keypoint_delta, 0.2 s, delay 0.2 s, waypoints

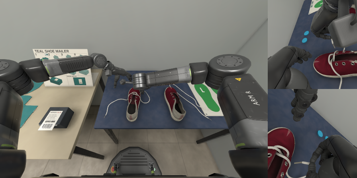R 69 490 400, 16 99 -4, 23 0 97, 0, tips 18 39 107, 19 52 109, 6 44 67, -10 42 60, -21 40 55. L -74 441 430, 5 100 -8, -89 1 -46, 96, tips 15 13 123, 21 -106 124, 4 -106 125, -13 -107 121, -28 -105 102. Base. Head 0 46. Camera 601, 0 76 65, 100 0 0

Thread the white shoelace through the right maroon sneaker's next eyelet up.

R501500501500499501500499501t501504498i501496497m500500500r499499498l500500500 L500501500t500500500i500500500m500500500r500500500l500500500 B500500500 E499498
